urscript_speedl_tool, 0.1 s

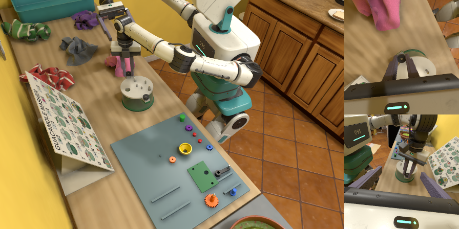R -198 651 1073, 49 43 -76, -84 0 -54, 128. L -170 786 946, 0 100 0, 100 0 8, 25. Base. Camera 893, 4 75 66, 100 -6 0

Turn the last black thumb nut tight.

speedl(in_tool([0.000, 0.000, 0.000, 0.00, 0.00, 0.00]), a=5) # right
rq_move(0) # right
speedl(in_tool([0.000, 0.000, 0.000, 0.00, 0.00, 1.95]), a=5) # left
rq_move(255) # left
set_base([0.000, 0.000, 0.00])
